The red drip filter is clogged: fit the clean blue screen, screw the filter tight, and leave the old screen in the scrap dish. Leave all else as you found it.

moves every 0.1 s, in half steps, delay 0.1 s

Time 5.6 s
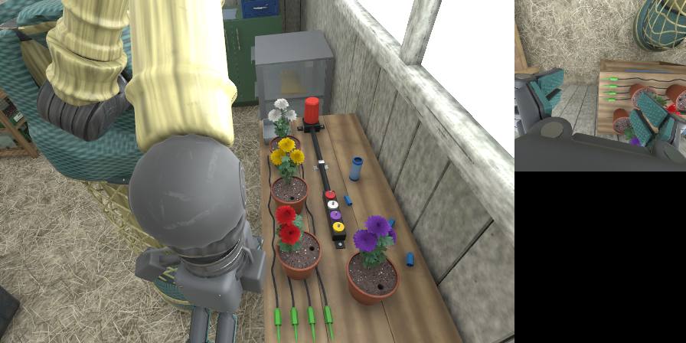C545 R482600284500600500524500597112e472472382

hold
R500494500
R500480500e500482500
R500462502e500464500
R500450502e500454502
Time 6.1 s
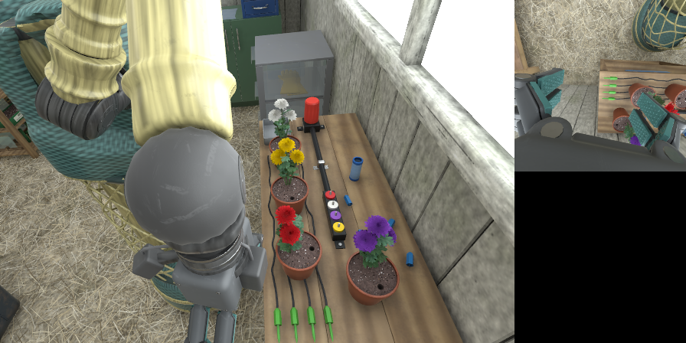C545 R483596284500600500525500597112e472469382

R498450502e498456504
R500454500e498458502
R500464500e502460498
R500480500e503468492
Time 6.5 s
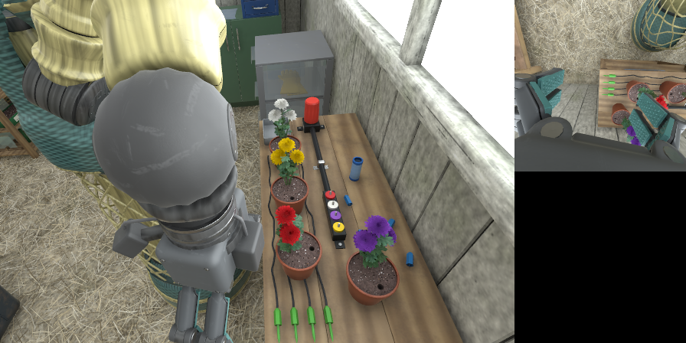C545 R482587284500600500525500597112e471461383

hold
R500500500
hold
hold
